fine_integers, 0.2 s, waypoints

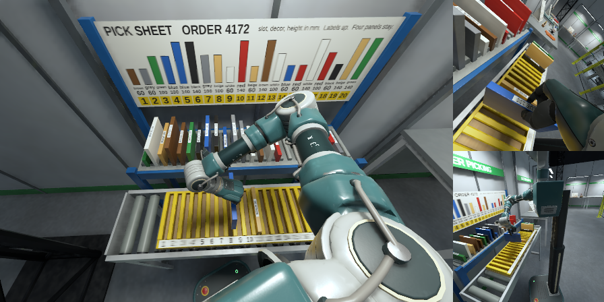R 343 -169 965, 1 -2 -100, -40 -92 2, 3, tips 15 36 124, 16 62 125, 7 45 62, -10 43 56, -22 41 51. Base. Head -26 52. Camera 122 -37 1578, 55 -27 -79, -44 -90 0
34289,-16859,96450,30577,-6380,189,282,1546,3566,12379,1593,6166,12524,679,4530,6220,-1030,4294,5578,-2181,4149,5091,0,0,0,-4547,9091

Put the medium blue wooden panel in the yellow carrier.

35792,-11472,95121,30629,-6373,176,0,2031,7088,10454,2336,2422,10430,677,4539,6224,-1006,4241,5582,-2127,4106,5172,-2,-4,0,-4519,9071
